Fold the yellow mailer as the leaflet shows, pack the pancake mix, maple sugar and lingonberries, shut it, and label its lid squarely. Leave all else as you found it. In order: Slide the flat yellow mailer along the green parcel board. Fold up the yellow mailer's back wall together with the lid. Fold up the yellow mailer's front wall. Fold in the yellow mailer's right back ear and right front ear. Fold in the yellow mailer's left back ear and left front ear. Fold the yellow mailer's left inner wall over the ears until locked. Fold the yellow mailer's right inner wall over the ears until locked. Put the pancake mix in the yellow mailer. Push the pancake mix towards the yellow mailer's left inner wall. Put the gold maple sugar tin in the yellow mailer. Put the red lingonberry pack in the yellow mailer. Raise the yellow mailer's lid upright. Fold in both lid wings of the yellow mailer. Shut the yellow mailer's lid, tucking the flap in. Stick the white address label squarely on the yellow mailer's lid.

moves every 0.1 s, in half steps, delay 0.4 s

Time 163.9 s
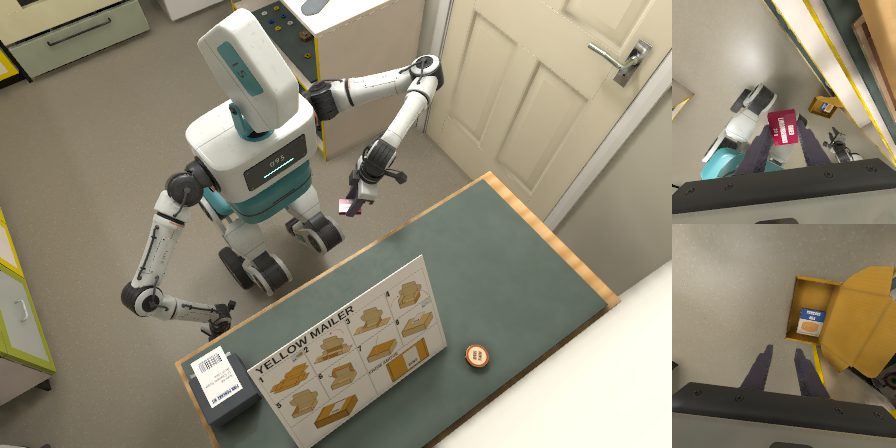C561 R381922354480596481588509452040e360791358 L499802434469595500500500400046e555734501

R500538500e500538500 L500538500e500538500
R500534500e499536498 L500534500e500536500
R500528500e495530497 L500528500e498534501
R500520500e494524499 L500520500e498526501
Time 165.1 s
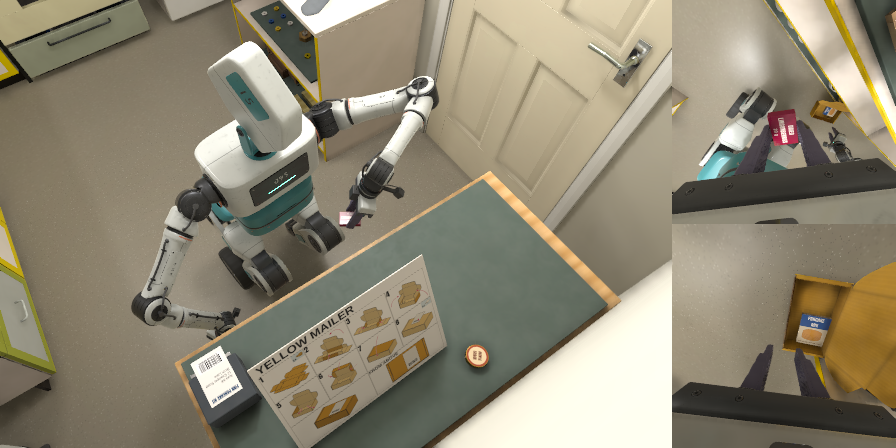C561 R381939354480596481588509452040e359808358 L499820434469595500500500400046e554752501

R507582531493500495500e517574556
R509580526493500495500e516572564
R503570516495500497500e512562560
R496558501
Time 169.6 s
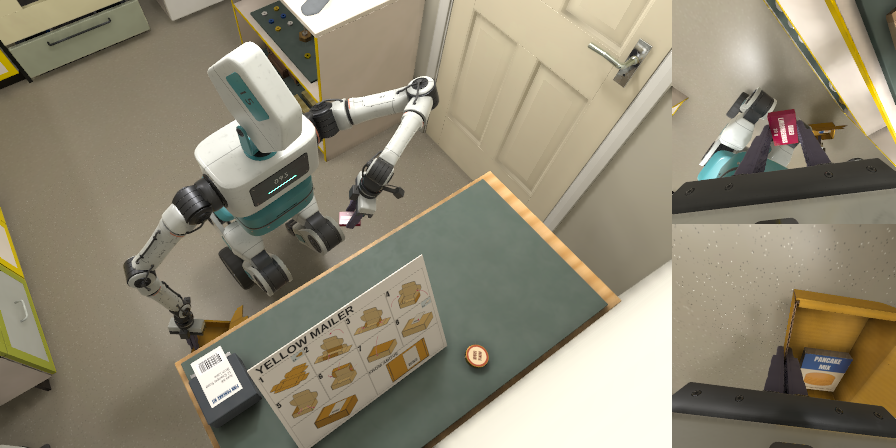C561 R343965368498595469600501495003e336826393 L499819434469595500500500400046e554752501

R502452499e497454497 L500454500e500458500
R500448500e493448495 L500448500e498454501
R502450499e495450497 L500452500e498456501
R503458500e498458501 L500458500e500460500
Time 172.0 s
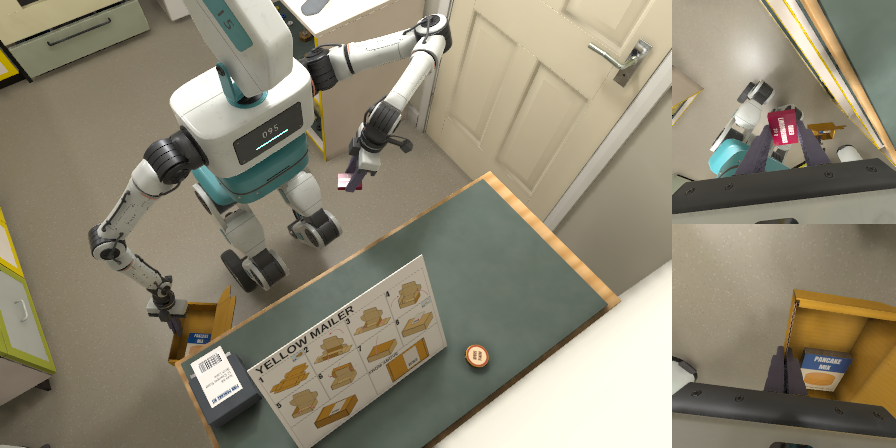C561 R343911368498595469600500495003e335774392 L499766434469595500500500400046e554701501

R502462499e498462501 L500462500e500462500
R502460499e498460501 L500462500e500462500
R500460500e500460500 L500462500e500462500
R500460500e500460500 L500460500e500460500
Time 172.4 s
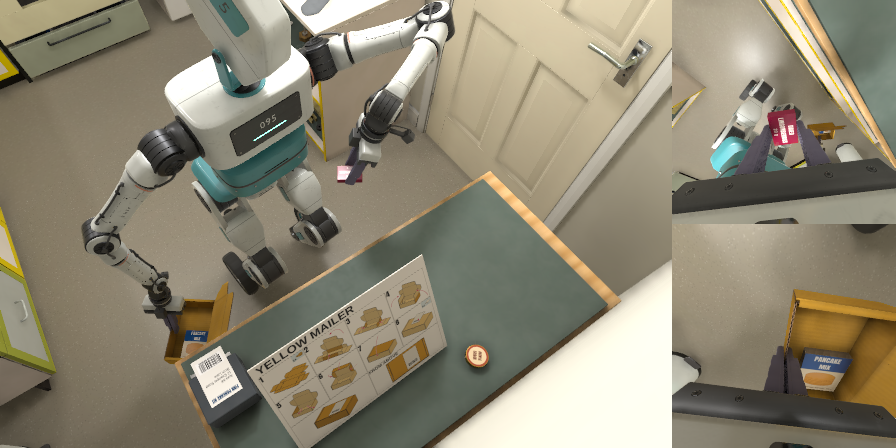C561 R342902368498595469600500495003e335765392 L499757434469595500500500400046e554692501

R500462500e500462503 L500460500e500460500
R500460500e500460503 L500460500e500460500
R501462502e501462504 L500464500e500460500
R503468500e505468506 L500470500e502462499
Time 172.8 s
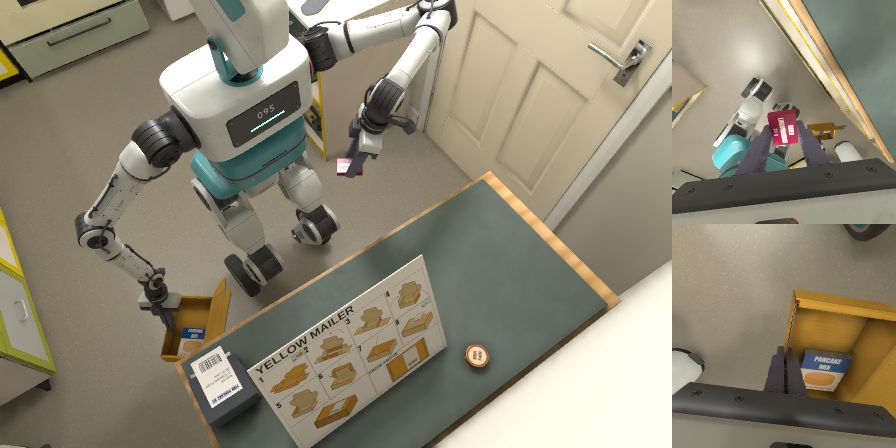C561 R342894368498595469600500495003e335756392 L499748434469595500500500400046e554683501

R503476500e505476506 L500478500e502472499
R499482498e503484503 L500484500e500482500
Re498492501
R500496500
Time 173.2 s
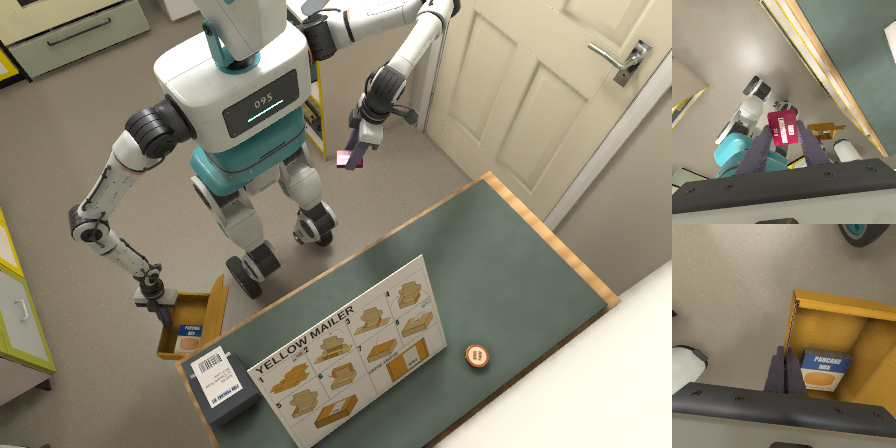C561 R342886368498595469600500495003e336748392 L499740434469595500500500400046e554674501

hold
L500496500
hold
hold
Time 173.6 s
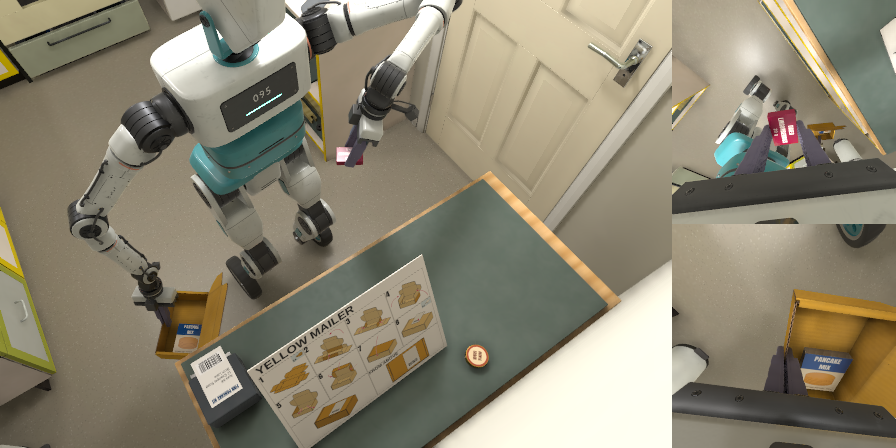C561 R343883368498595469600500495003e337744393 L499738434469595500500500400046e554670501

B496500500
B485500500
B471500500
L497498505 B457500500
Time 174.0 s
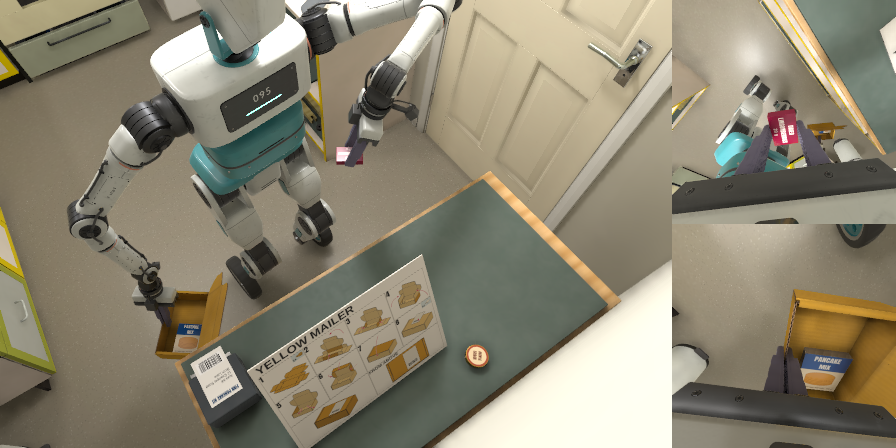C561 R342883368498595469600500495003e336744393 L499737434469595500500500400046e554670501

B448500499
B443500499
B442500500
B445500500
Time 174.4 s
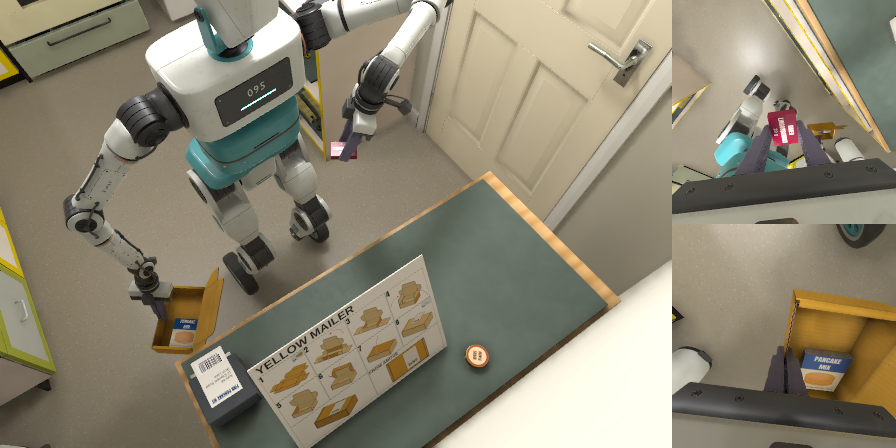C561 R337883375498595469600500495003e332744398 L494737440469595500500500400046e550670506

B453500500
B464500500
B478500500
hold
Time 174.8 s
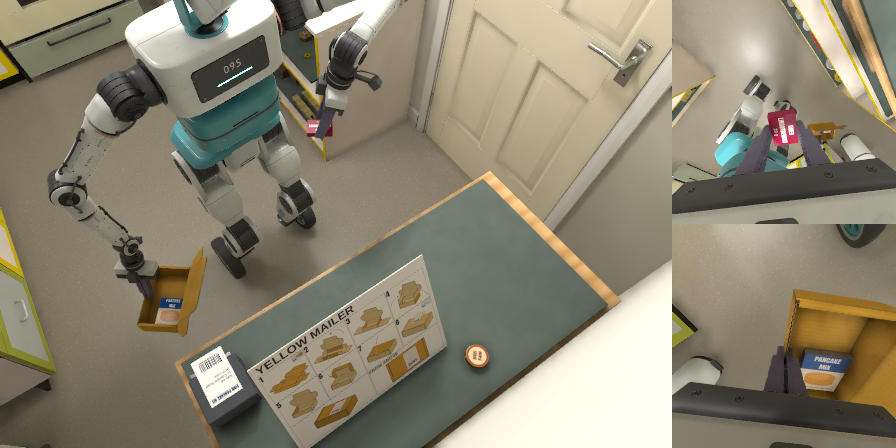C561 R321883394498595469600500495003e317744416 L478737460469595500500500400046e535670524

hold
hold
hold
hold
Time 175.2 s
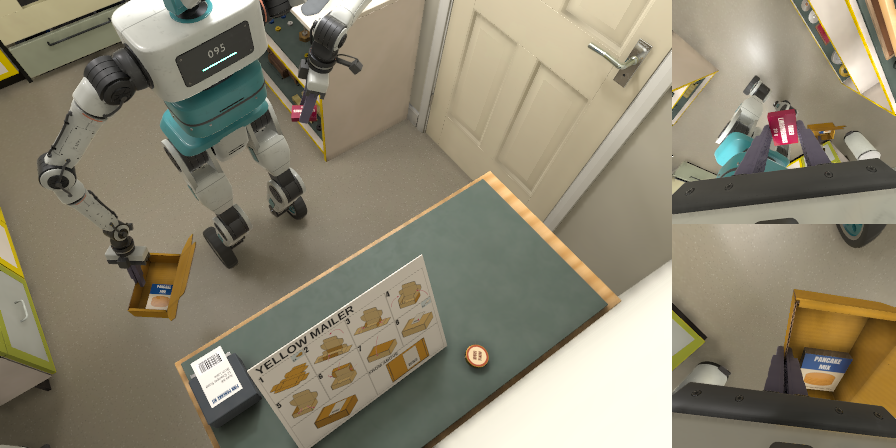C561 R312883405499595469600500495003e306744429 L468737471470595500500499400046e524670537

hold
R507496496 L502500499
R543478486 L505502493500504500500
R579460474500498500500 L510504487500508500500
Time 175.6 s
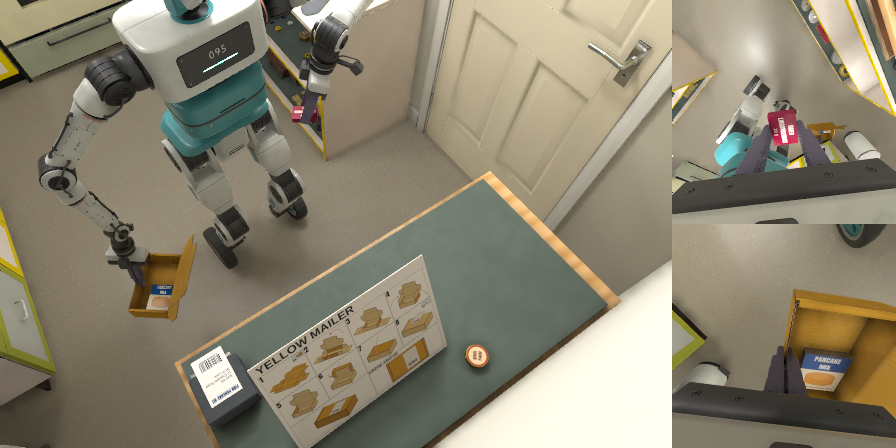C561 R312883404498595469600500495003e306744429 L469737470469595500500500400046e524670537

R594452470500496500500 L513504481500508500500
R597450470 L513504481500508500500
R597450473500496497500 L512504483500508500500
R595450471502496499500e518482459 L512504483500510500500
